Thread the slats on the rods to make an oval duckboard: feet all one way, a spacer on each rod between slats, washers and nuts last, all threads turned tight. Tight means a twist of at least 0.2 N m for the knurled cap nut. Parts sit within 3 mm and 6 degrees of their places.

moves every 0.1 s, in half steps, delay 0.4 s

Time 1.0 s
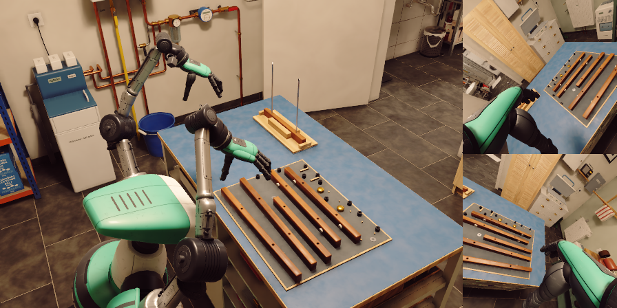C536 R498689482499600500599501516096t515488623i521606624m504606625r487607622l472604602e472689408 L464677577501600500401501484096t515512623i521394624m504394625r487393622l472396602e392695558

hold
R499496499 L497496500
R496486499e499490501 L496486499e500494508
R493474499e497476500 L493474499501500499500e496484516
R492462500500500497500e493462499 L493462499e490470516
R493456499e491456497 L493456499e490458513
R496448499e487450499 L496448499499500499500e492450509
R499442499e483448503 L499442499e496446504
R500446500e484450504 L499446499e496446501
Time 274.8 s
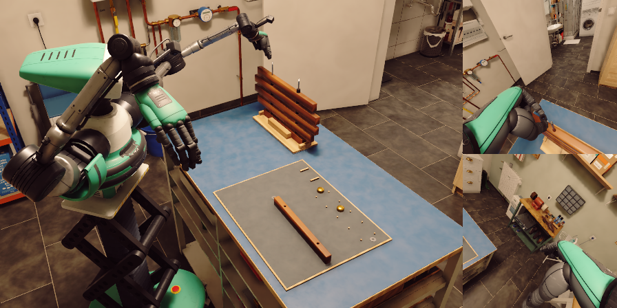C536 R464632432499600501571501429096t515488623i521606624m504606625r487607622l472604602e388640428 L528695699536593493482500402004t515468624i516443626m506456565r490458558l478459553e427680661

L504500496
L508500489
L513502484
L515504484
L511508491
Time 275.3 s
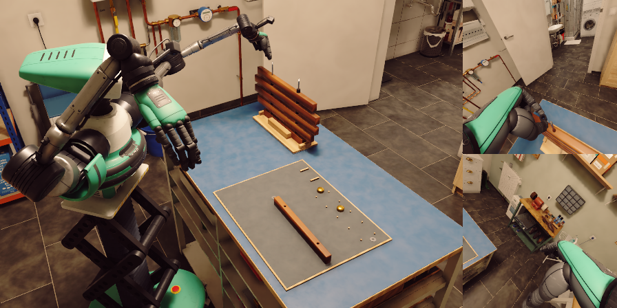C536 R463632431499600501571501429096t515488623i521606624m504606625r487607622l472604602e388640428 L528695699537593494482501402004t515468624i516443626m506456565r490458558l478459553e427680661

L506514500
L499522504
L497532503
L500554500
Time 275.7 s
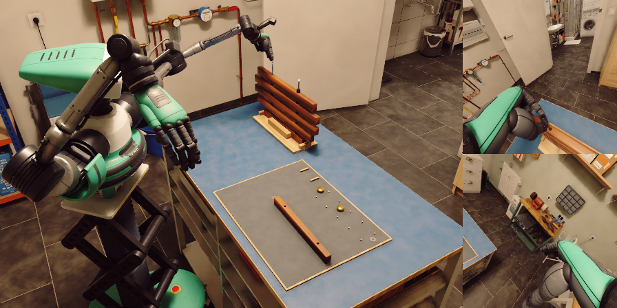C536 R463632431499600501571501429096t515488623i521606624m504606625r487607622l472604602e388640428 L531696696536593494482500402004t515468624i516443626m506456565r490458558l478459553e429681660

L501574499
L500566500497502500500
L499542499
L497518500500500500500
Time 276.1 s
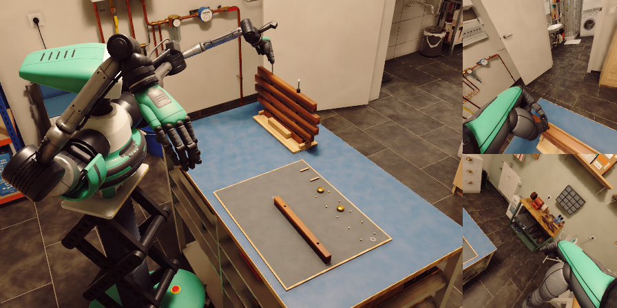C536 R463632432499600501571501429096t515488623i521606624m504606625r487607622l472604602e388640428 L531701697537593494482501402004t515468624i516443626m506456565r490458558l478459553e427680661

L500506500
hold
hold
Lt501494498i501506498
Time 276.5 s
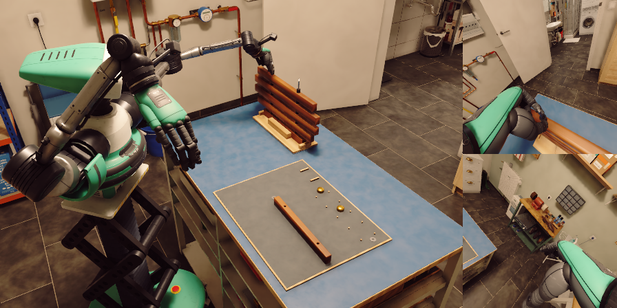C536 R463632432499600501571501429096t515488623i521606624m504606625r487607622l472604602e388640428 L531713697537593493482500402004t515468624i516442626m506456565r490458558l478459553e425680661

Lt500498499i500502499
Lt500501500i500499500
Lt500501500i500499500
Lt500502500i500498500
Lt500502500i500497500
Lt500505500i499492500m500500501r500500501l500501501
